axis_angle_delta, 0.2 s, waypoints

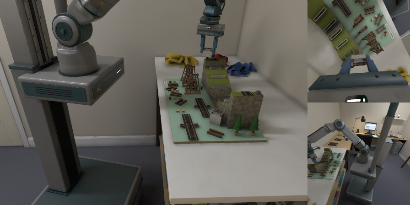R 562 277 181, -1 1 -100, -95 30 1, 43. Base. Camera 548 -745 440, -21 86 -47, 97 23 0

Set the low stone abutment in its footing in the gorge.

position: 2.7 -0.4 0.0; rotation: 0.01 -0.03 1.00 19.0; gripper: 3.5
base: 0.0 0.0 0.0
